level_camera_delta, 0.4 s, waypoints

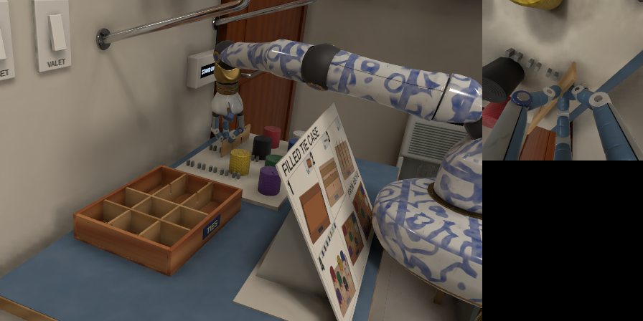R 4 454 1246, 7 98 18, -92 0 39, 0, tips 0 -11 146, 6 4 144, -4 4 146. Base. Camera 1337, 4 39 92, 100 -10 0

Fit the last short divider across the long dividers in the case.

R500489500500500501539t500531477i468480467m533479464 B500501500
